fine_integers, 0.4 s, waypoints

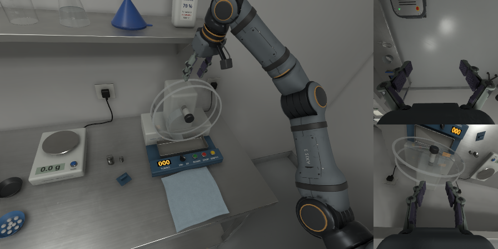R 290 -683 432, 9 -33 -94, 97 26 0, 48. L 402 335 252, 0 0 -100, 0 100 0, 106. Camera 519 -173 721, -31 -66 -68, -94 31 12
28975,-68280,43185,17374,22587,-3070,4833,40161,33540,25231,-2,-31403,-41,10600

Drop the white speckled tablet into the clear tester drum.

31720,-62443,45585,17350,22566,-3035,7464,40143,33621,25216,4,-31407,-2,10600
